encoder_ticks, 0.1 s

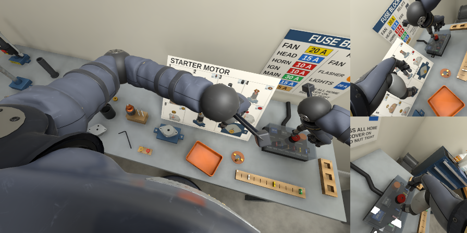R joints 65 51 -93 100 43 -98 135, 498 -348 125, 0 0 -100, 18 -98 0, 45, tips 15 17 125, 24 77 125, 6 77 125, -10 40 65, -21 40 59. L joints 61 17 -81 128 31 -97 72, 379 -49 254, 0 0 -100, -90 43 0, 44, tips 15 -17 124, 24 -77 125, 6 -77 125, -10 -40 66, -22 -39 60. Torso joints 858. Base. Head 23 63. Camera 109 25 709, 42 18 -89, 39 -92 0
2792,2629,991,3189,2540,937,3583,45,15,17,125,24,77,125,6,77,125,-10,40,65,-21,40,59,2744,2241,1131,3508,2402,940,2868,44,15,-17,124,24,-77,125,6,-77,125,-10,-40,66,-22,-39,60,858,0,0,2048,2308,2765

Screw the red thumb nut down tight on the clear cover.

2812,2703,999,3253,2535,948,3526,46,14,17,125,24,77,125,7,77,125,-10,40,66,-21,39,60,2744,2240,1130,3507,2402,938,2868,44,15,-18,124,24,-77,125,6,-77,125,-10,-40,66,-21,-40,59,858,0,0,2048,2307,2764
